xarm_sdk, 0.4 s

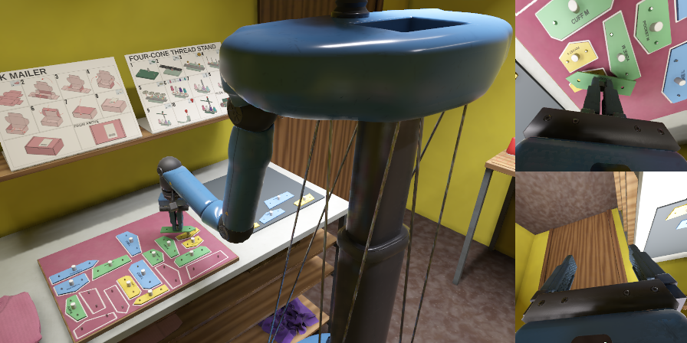R 341 -490 173, 57 0 -82, 0 100 0, 94. L 459 308 72, 1 0 -100, 50 87 0, 11. Base. Camera -618 621 846, 76 -45 -46, -52 -86 -2
right.set_servo_cartesian([340.6, -490.0, 172.7, -179.9, 34.5, -179.8])
right.set_gripper_position(850)
left.set_servo_cartesian([458.6, 308.1, 72.1, -179.9, 0.4, 150.1])
left.set_gripper_position(97)
base.move(0.0, 0.0, 0.0)

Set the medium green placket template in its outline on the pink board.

right.set_servo_cartesian([340.8, -490.1, 172.6, -179.8, 34.5, -179.9])
left.set_servo_cartesian([392.9, 401.2, 71.5, -180.2, -0.2, 130.9])
left.set_gripper_position(0)
